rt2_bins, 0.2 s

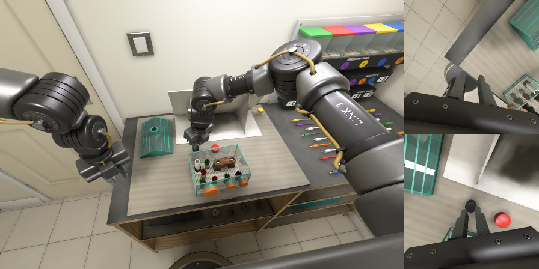R 582 -58 885, 15 9 -98, 51 -86 0, 16. L 402 200 994, 0 0 -100, 48 -88 0, 26. Base. Head -9 49. Camera 128 -12 1465, 65 -10 -75, -15 -99 0

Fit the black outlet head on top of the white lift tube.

0 129 129 122 128 128 128 155 128 128 128 128 128 128 195 128 128 128 128 128
